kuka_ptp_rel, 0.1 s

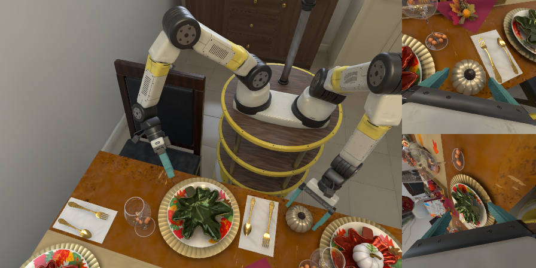R joints 48 36 -5 113 64 54 -49, 520 -382 124, 54 55 -64, -57 -32 -75, 103. L joints -1 37 -18 139 130 32 6, 522 154 56, 46 -29 -84, -54 -84 0, 110. Camera 980 -118 1043, -58 -17 -79, -28 96 0

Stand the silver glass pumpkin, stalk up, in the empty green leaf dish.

R: GRIP(110.0)
L: PTP_REL {A1 -0.20, A2 0.79, A3 0.00, A4 -0.43, A5 0.53, A6 0.31, A7 -0.20}
